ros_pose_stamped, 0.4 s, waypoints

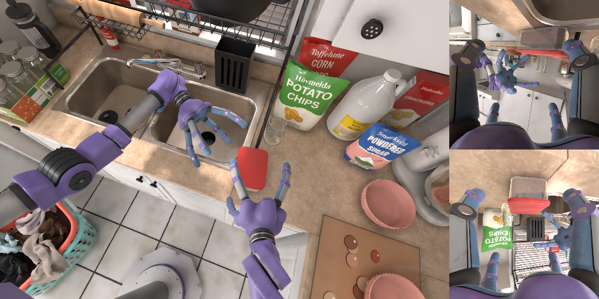R 593 -268 1057, 79 30 -53, 10 79 60, 195, tips 0 -110 179, 110 0 179, 0 109 179, -110 0 179. L 671 -99 1058, -38 -88 -29, 65 -3 -76, 195, tips 0 109 179, 110 0 179, 0 -110 179, -110 0 179. Camera 372 -249 1714, 40 17 -90, 43 -90 2
right_pose: {position: {x: 0.5932, y: -0.2685, z: 1.0574}, orientation: {x: 0.182, y: 0.855, z: 0.265, w: 0.408}}
right_gripper: {position: 0.1954}
right_thumb: {thumb_x: 0.0000, thumb_y: -0.1099, thumb_z: 0.1787}
right_index: {index_x: 0.1100, index_y: 0.0002, index_z: 0.1790}
right_middle: {middle_x: 0.0000, middle_y: 0.1092, middle_z: 0.1790}
right_ring: {ring_x: -0.1100, ring_y: 0.0000, ring_z: 0.1790}
left_pose: {position: {x: 0.6710, y: -0.0987, z: 1.0578}, orientation: {x: 0.407, y: 0.692, z: -0.592, w: 0.077}}
left_gripper: {position: 0.1954}
left_thumb: {thumb_x: 0.0000, thumb_y: 0.1095, thumb_z: 0.1789}
left_index: {index_x: 0.1098, index_y: 0.0000, index_z: 0.1788}
left_middle: {middle_x: 0.0000, middle_y: -0.1098, middle_z: 0.1788}
left_ring: {ring_x: -0.1098, ring_y: 0.0000, ring_z: 0.1788}

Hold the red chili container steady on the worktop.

right_pose: {position: {x: 0.5907, y: -0.2598, z: 1.0589}, orientation: {x: 0.203, y: 0.849, z: 0.256, w: 0.414}}
right_gripper: {position: 0.1950}
right_thumb: {thumb_x: 0.0000, thumb_y: -0.1101, thumb_z: 0.1791}
right_index: {index_x: 0.1097, index_y: 0.0002, index_z: 0.1790}
right_middle: {middle_x: 0.0000, middle_y: 0.1086, middle_z: 0.1793}
right_ring: {ring_x: -0.1097, ring_y: 0.0000, ring_z: 0.1790}
left_pose: {position: {x: 0.6865, y: -0.1037, z: 1.0593}, orientation: {x: 0.428, y: 0.680, z: -0.581, w: 0.131}}
left_thumb: {thumb_x: 0.0000, thumb_y: 0.1097, thumb_z: 0.1787}
left_index: {index_x: 0.1099, index_y: 0.0000, index_z: 0.1788}
left_middle: {middle_x: 0.0000, middle_y: -0.1099, middle_z: 0.1788}
left_ring: {ring_x: -0.1099, ring_y: 0.0000, ring_z: 0.1788}
